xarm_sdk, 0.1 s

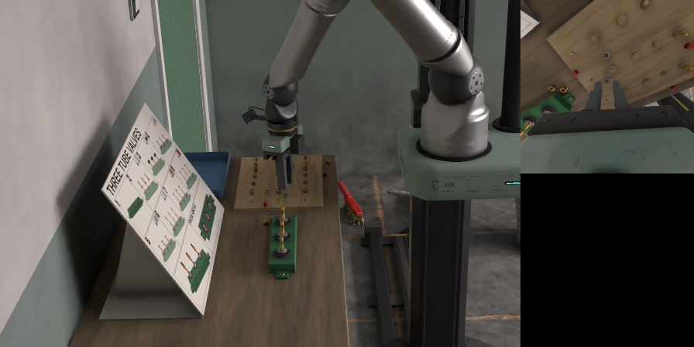R 58 -375 48, 0 0 -100, -91 41 0, 20. Base. Camera 1824 -294 893, -90 -7 -42, -5 100 -6
arm.set_servo_cartesian([58.0, -374.6, 48.4, -180.0, 0.1, -114.5])
arm.set_gripper_position(152)
base.move(0.0, 0.0, 0.0)

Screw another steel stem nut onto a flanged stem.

arm.set_servo_cartesian([58.2, -375.3, 43.9, -180.0, 0.1, -114.6])
base.move(0.1, 0.0, 0.0)
